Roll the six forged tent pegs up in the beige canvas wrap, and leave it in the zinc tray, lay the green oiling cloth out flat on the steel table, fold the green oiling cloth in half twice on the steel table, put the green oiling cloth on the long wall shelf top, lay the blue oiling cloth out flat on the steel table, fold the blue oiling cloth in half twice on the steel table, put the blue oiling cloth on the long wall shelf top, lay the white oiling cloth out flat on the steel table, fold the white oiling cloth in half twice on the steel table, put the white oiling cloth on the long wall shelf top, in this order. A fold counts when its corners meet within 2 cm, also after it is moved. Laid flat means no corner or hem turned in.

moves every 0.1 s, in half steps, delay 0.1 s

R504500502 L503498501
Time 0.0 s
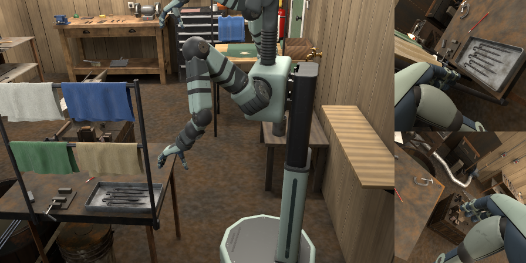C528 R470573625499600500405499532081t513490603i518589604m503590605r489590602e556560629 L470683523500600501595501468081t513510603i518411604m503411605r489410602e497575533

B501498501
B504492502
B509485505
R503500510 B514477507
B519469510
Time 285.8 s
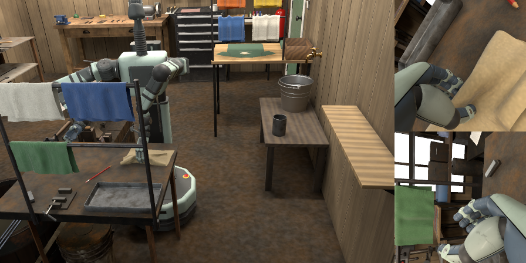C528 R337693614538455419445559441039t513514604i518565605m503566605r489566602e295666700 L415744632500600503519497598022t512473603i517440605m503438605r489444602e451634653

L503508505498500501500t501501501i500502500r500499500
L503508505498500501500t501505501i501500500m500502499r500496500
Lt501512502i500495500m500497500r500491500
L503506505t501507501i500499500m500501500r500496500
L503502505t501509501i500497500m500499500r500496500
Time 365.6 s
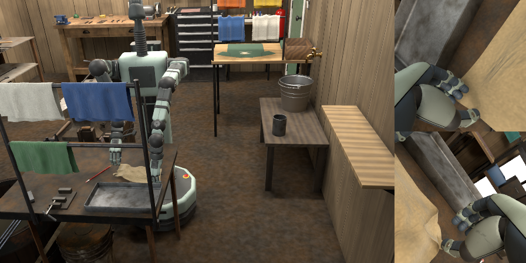C528 R393732607499598479498479402025t513521604i518558605m503558605r489558602e374626655 L440745589512592538526460588027t512480604i518441606m503441605r489441603e456649650

R512502514487506501500t500496500i500504500m500504500r500504500
R507500508493504499500e507520496 Li500491501
hold
hold
R501500502498500501500
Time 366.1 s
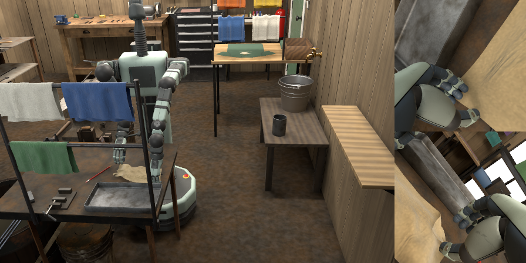C528 R396733610497595469493469405033t512517604i518562605m503562605r489563602e379631654 L440745589512592538526460588027t512480604i518441605m503441605r489441603e456649650

R501500502
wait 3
R500500500 Li500492502
hold
R500500500
hold
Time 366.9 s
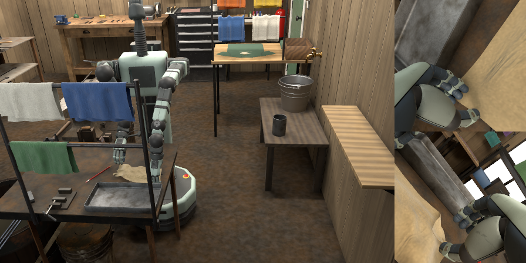C528 R396733610497595469493469405034t512516604i518562605m503562605r489563602e380632654 L440745589512592538526460588027t512480604i518442606m503441605r489441603e456649650

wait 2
Rt500497501i500505500m500502500
Rt500484501i500519498m500511500r500505501
Rt500468496i500533493m500526497r500516500 Li500491501
Rt499462489i500538487m500539490r500534494
Rt500469484i500528487m500535486r501540486 Li501491500
Ri500515490m500521489
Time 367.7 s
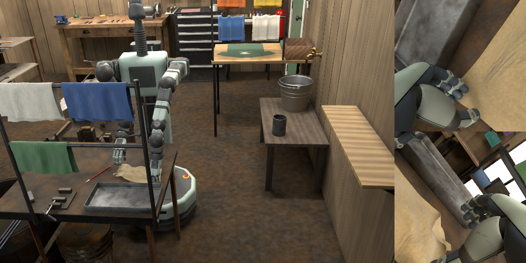C528 R396733610497595469493469405081t512481599i518600596m503595600r489589600e380632654 L440745589512592538526460588027t512480604i517442606m503441605r489441603e456649650

Rt501493493m500510494
Ri500502498r500505496
Rt500499499
R503500501502500499500
R505502502 Li500492502
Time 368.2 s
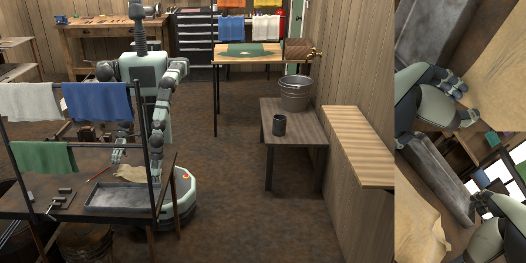C528 R396733610497595469493469405081t513469589i518610589m503611591r490610588e380632654 L440745589512592538526460588027t512480604i518441605m503441605r489441603e456649650

R511504499506502499500 L501508506500500500500
R518508499509502500500 L501508506500502500500
R523510496511502499500 L501508506498504501500i500491501
R529516498513502499500 L502508508498504501500
R528518496515502498500e495514496 L502508508498504501500
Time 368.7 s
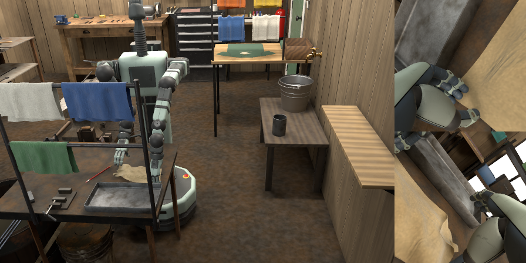C528 R399735609498597475492475404081t512469589i518610589m503611591r490611588e380632654 L440745589512592537528461588027t512480604i518442605m503441605r489441603e457649650

R529520498515502498500e486522492 L501508506498504501500
R526520497515502498500e486524492 L501508506498504501500
R526520497515502498500 L501508506498504501500
R526522497517502497500 L502508508498506501500
R526524497518502499500 L504508507497508499500
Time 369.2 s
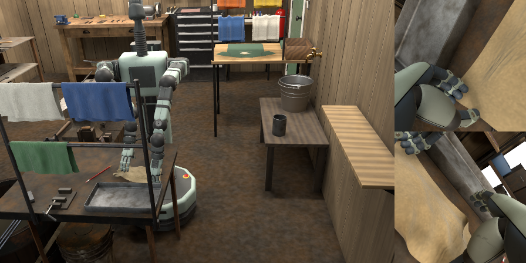C528 R407741609499600490489490401081t512469589i518610589m503611591r490611588e379638653 L440745589512594533532465588027t512480604i517441605m503441605r489441603e458647650

R521524497517502497500 L503508505497508499500
R517526497515502498500 L503508505498508501500
R509524500511502499500 L503510505497506502500
R504522500 L503510505498506501500
R500516500 L502508508500504500500
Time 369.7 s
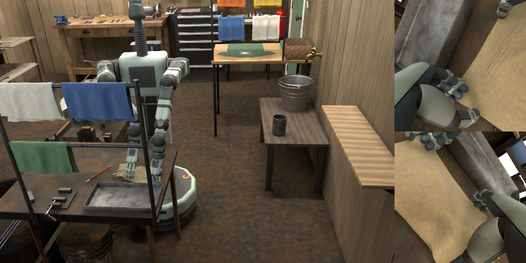C528 R412747608500600503487503401081t512469589i518610589m503611591r490611588e381643653 L441745589512595529538469587027t512480604i518441605m503441605r489441603e458646650

R500510500
R500504500
hold
Rm500499500 Li501493501
hold
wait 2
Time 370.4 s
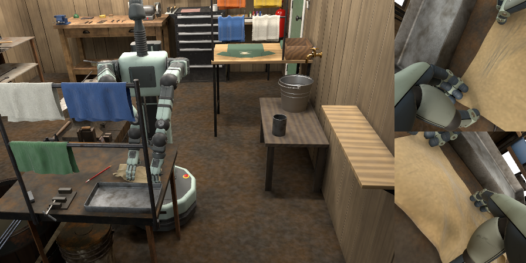C528 R412749608500600503487503401081t512469589i518610589m503611590r490611588e381645653 L441745589512595528539469587027t512480604i518441605m503441605r489441603e459645650

R499502503 L501508506500500500500i500493502
Rm501498501
R498504501
R500504500
R500504500 L501510506500500500500t500499500i500493501
R499504498m500498502
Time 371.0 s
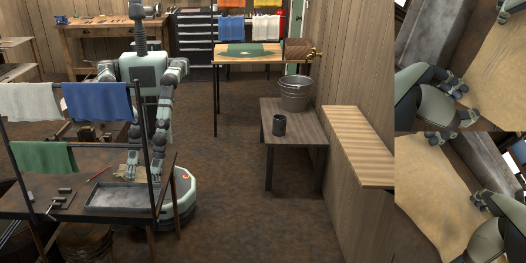C528 R412750608500600502487502401081t512469589i518610589m504611590r490611588e382645653 L441745589512596527540471587027t512480604i518441606m503441605r489441603e459645650

R498504497 L503510505497500499500i501494500
R499504494 L502510503
R499504489 L504510502498500501500m500501500r500501500
R498504488m500497503 L503508501498500501500
R498504488 L504508500i500495501
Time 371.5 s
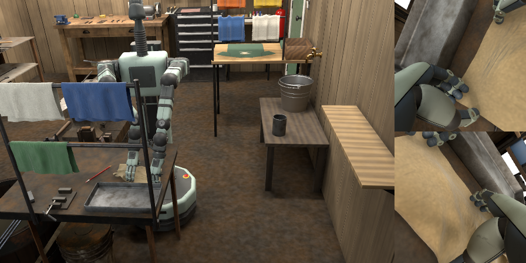C528 R412750606500600502487502401081t512469589i518610589m504612590r490611588e382646653 L441746589511596524540474588025t512480604i518442605m503442605r489441603e459645650

R498504488 L503508498498500501500i500498501
R498504488 L504508500498500501500
R496506489 L503508501497500499500t500499500i499498500
R496506489 L503508501497500499500i499498500r500501500
R497506490m499497502 L504508500498500501500
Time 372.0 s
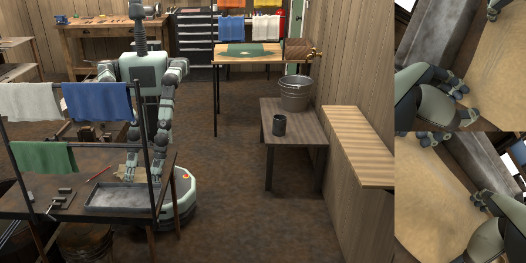C528 R411750602500600502487502401081t512469589i518610589m504611591r490611588e381647652 L441746588510597521540477588023t512479604i518444605m503443605r489442602e460645650

R497506490 L504506500498500501500
R497504490 L504506500498500501500i500498501m500499501
R495504491 L503506498498498501500t500499500i500497501
R495506491 L503506498497498499500i500498501
R495506491 L504506500497500499500
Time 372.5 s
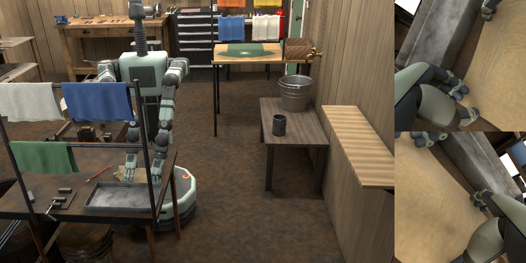C528 R411750599500600502487502401081t512469589i518610589m504610591r490611588e381648652 L442746587508598519541479589022t512479604i518445605m503444605r489443602e461645650

R496506493m498498502 Li500497501
hold
R497506499 Li500496501m500498501
L504506502500498500500
Rt501500500m498499502
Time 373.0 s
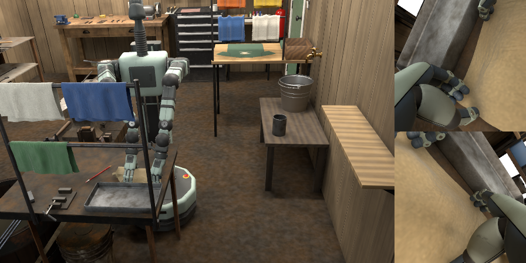C528 R411750598500600502488502401081t512469589i518610589m504610591r490611588e381648652 L442746586508598517541481589021t512478605i518445605m503444605r489443602e461645650

Rm497499502 Li500496501m500497500
Rt501499500 L503508501i500496501
R496502500502500499500m497499502
R497500499498500501500 Li500495501
R497498499498502501500
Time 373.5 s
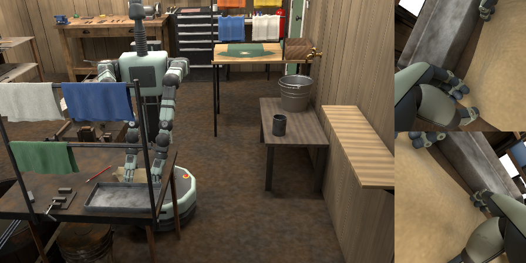C528 R411749598500600501488501401081t513468589i518610589m503610592r490611588e381648652 L442746586507598517541482589022t512478605i518445605m503443605r489443602e461645650

R498496501497502499500t499501500i500500501m499497502 Lm500499501
R499494503t499504503i500498502m501497501r500497503
R500494504498500501500t499510507i499494504m502495502r500493506 Li500494502
R499492507t500522512i499487507m501491503
R502492508t500498498i500501499m501500500r500498502 Li500493502
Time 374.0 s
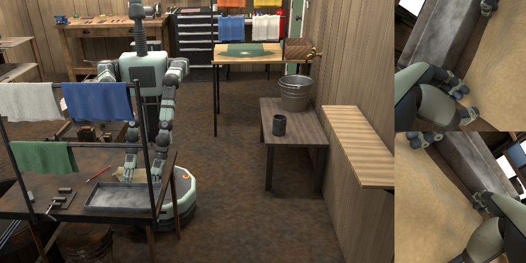C528 R410749598499600499487499401081t512474593i517606593m503605594r490606592e382647652 L442746586507598517541482590022t512478605i518445605m503443605r489443602e461645650

R501494506t500497498i500502500m500500502r500499501 L503508505
R500498509t500495498i500500502m500499503r500496503 Lm501500501
R500496509t500504504i500492506m500496503r500494504 Li499493501
R499494507t500508506i500495504m500494504r500494504 Li499492501
R499494507t500509506i500494504m500495504r500495503
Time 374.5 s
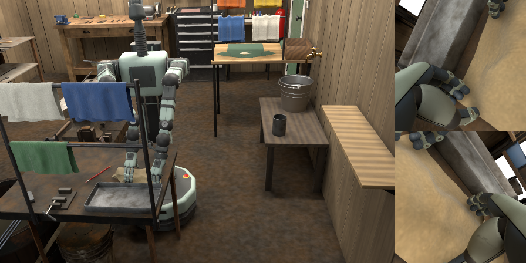C528 R411747600499600499487499401081t512476595i517602596m503602598r490601596e381645653 L442746586507598517541482590022t512478605i518444606m504443606r489443602e461645650

R499496507t500507504i500495503m500495503r500495503 Li500493500m499499500
R500498504i500494504m500495503r500496502
Rt500504501i500494502m500496501r500494503
Rt500494496i501498501m500499500r500497502 Li501494501
Rt500497498i501499500m500499500r499500500
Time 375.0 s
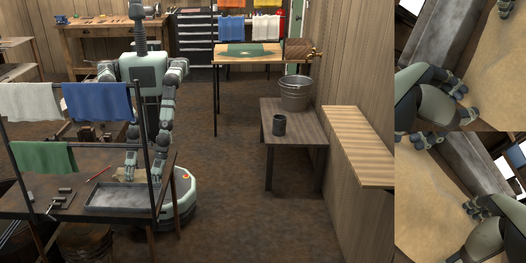C528 R411746601499600499487499401081t512486601i517592602m503594603r490592601e381644653 L442746586507598517541482590023t512478605i517443605m503444605r489443602e461645650

Rt500501501i500501500m500501500r500501499
Rt501516505i500492502m500496501r500498501
Rt501532505i499483504m500490502r500497502
Rt502543500i499474504m500484502r500496501 Li500495502
Rt500489497i500509498m500503500r500503499
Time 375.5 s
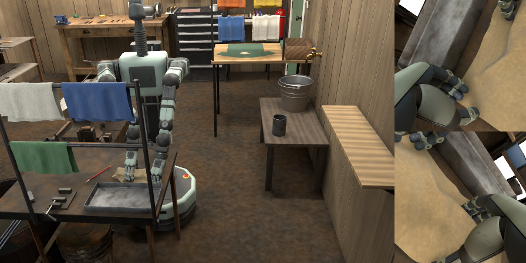C528 R411746601499600499488499401071t513502605i517582605m503587604r490590602e381644653 L442746586507598517540482590023t512478605i518442605m503443605r489443602e461645650

R499502503t500475495i501515496m500509499 Lm500499500
R499502503t500471493i501516494m500511498
Rt500490497i500504498m500504499 Li501495501m500500499
Rt500501500i500499500 Lm500501500
Ri500497501m500499500
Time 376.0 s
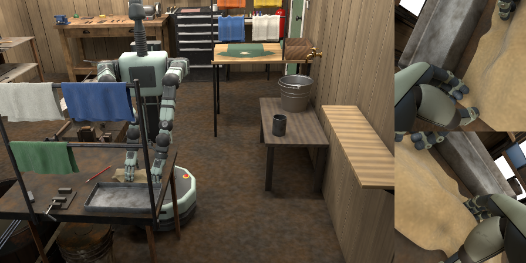C528 R411746601499600499487499401081t513483600i518595601m503594603r490594601e381644653 L442746586507598517540482590023t512478605i518444606m503443605r489443602e461645650

Ri500498501
hold
Rt500501501i500498501m500499501r500499500
Rt500502502i500497502m500498502r500498500
Rt500503502i500497502m500497502r500497501 Li500494500
Rm500497501
Rt500502501
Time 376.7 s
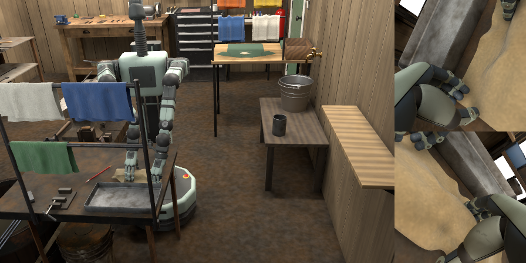C528 R411746601499600499488499401081t513487602i518591604m503592605r490592601e381644653 L442746586507598517540482590022t512478605i518443605m503444605r489443602e461645650

hold
Lm500499500
Rt500501500i500499500m500498500r500498501
R500498500502500499500 L501504506i500495502
R502496499t500503501i500497501m500496501r500496500 L499498507
R502496496502500499500 L499494507i500496501
R500498496t500505501i500496501r500500499 L499492507
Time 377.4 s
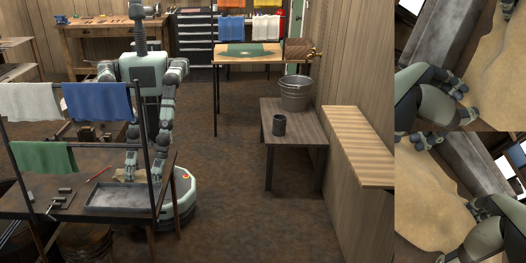C528 R411746601500600500487500401081t513491604i518587605m503587605r490586602e381644653 L442745587508598517540481589024t512478605i518440606m503443605r489443602e461644650

R498498497t500503501m500501500r500498500 L500488504i500499500
R498498497t500506502i500497501m500499500r500495500 L500486504i500503500
R498500497t500501500i500500499m500500499r500498500 L498486505i500504499
R498500497t500503500i500497500m500496500r500497500 L500486504i500504499
R498498497t500502499i500497499m500495500r500496500 L500486504
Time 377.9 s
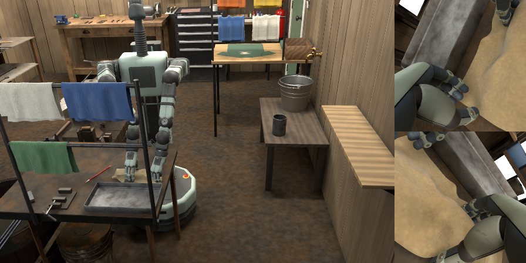C528 R411746599500600500488500401075t513497605i518582605m503585605r490583602e381644653 L442742587508598517540481589023t512478604i518442605m503443605r489443602e461640650

R498498497t499503499i500495500m500495500r500495500 L500486504
R498498497t499503500i500495500m500495500r500495500 L498488505
R498498497t500505500i500496500m500495500r500496500 L498488505
R497498495t500506500i500496500m500495500r500496500 L500490504
R499500494i500496500m500495500r500496500
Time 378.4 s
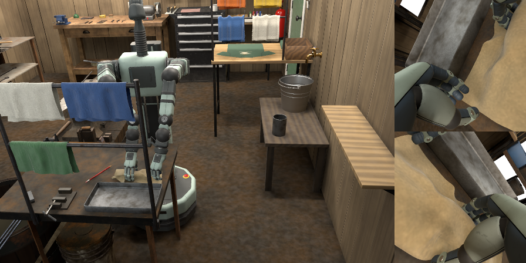C528 R411746598500600500488500401065t513500604i517576605m503578605r490577602e381645652 L442740588508598517540481590023t512478604i518443605m503443605r489443602e461638650

R500500496t500506500i500496500m500495500r500495500 L500498504
R498498497t500504500i500496500m500495500r500495500
R498498497t500502500i500496500m500495500r500494500
R497500495m500495500 L498500505
R499500498t499508501m500499500r500493500
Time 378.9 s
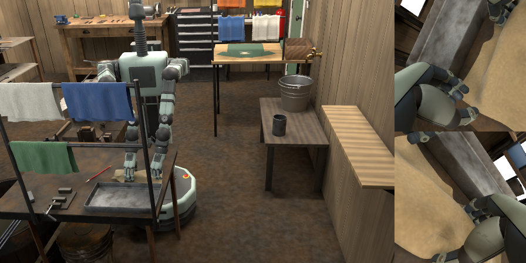C528 R411746596500600500488500401060t514500604i517571605m503572605r490573602e381645652 L442740588508598517540481589023t512478604i518443605m503443605r489443602e461637651

Rt499516501i500495500m500498500 L500498504
Rt500523499i500491499m500496499
Rt500523499r500497500 L499498503
hold
Rr500497500
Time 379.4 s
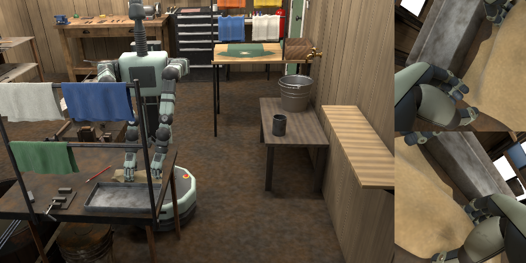C528 R411746596500600500488500401058t514501604i517570605m503572605r489572602e381645652 L442740589508598517540481589023t512478604i518443605m503443605r489443602e461637651

R498502501t500524499i500489500m500495500
Rt501534495i500484498m500492499r500496500
R499502503t501537495i500482498m500491499r500495500
R498504505t501537494
Rt501532496i500484498m500492499r500496500
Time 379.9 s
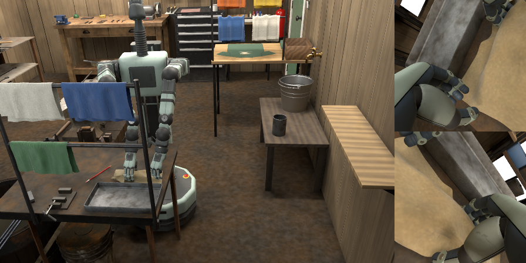C528 R411745596500600500488500401057t514502604i518570605m503571605r489572602e381645652 L442740589508598517540481589023t512478604i518443605m503443605r489443602e461637651

Rt500526498i500487499m500494499
R498508505t500520499i500490499m500495499r500498500
Rt499516500i500492500m500496500
Rt499518499
Rt500519499i500491499
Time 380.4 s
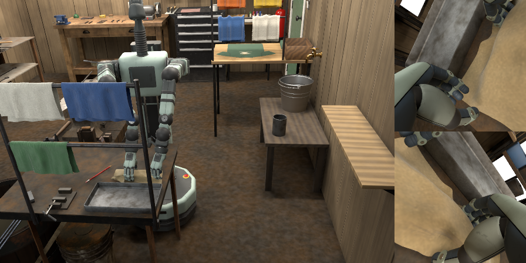C528 R411745596500600500487500401057t514502604i518571606m503572605r489572602e381645652 L442740589508598518540481589023t512478604i518443605m503443605r489443602e461637651

Rt500520499i500490499m500495499
Rt500521499i500489499m500494499
Rt500523499i500488499
Rt500524498
Rt500525498i500487499m500493499
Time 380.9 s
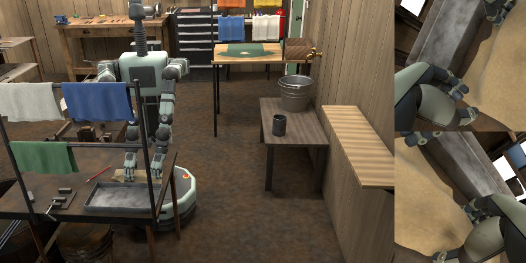C528 R411745596500600500487500401057t514502604i518571605m503572605r489573602e381645652 L442740589508598517540481589023t512478604i518443605m503443605r489443602e461637651

Rt500526498i500486499
Rt500527497
R499506507t500528497i500485498m500492499r500496500 L499498503
R499506510t501530497i500484498 L498498505
R499506514t501530496 L499498510502500499500
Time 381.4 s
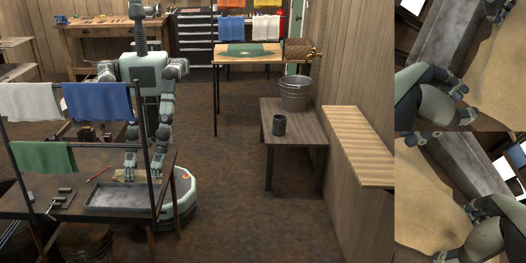C528 R411745596500600500487500401056t514503604i518571605m503572605r489572602e381645653 L442740589508598518540481589023t512478604i518443605m503443605r489443602e461636651

R500506521t501531496i499483498m500491499 L499498514
R501508527t501532495i499482498 L499498519503500498500
R502512531503500501500t500526496i500484498 L498498522
R503514533t500518498i500486499m501491499 L498498522503500498500
R502516536t499511499i500489499m501492499 L498498522503500498500
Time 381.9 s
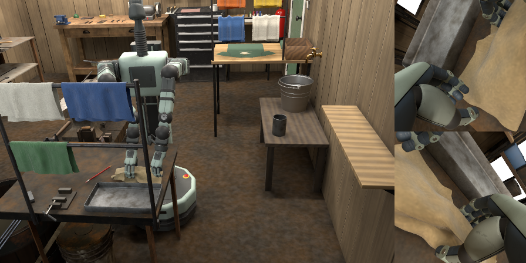C528 R412744601500600499487499401046t514512604i518569605m503572605r489569602e381642653 L442739594509598520540478589023t512478604i518443605m503443605r489443602e460634651

R502516536m500492499r500498500 L497498523505500497500
R504516535t500509499i500490499m500493500 L497498523
R505516536t500511499i500489499r500498500 L497496523504500500500
R504516535t500512498i500489499m500495499r500498500 L499496523504500500500
R503512530t500512498i500488499m500494499 L500498521503500498500
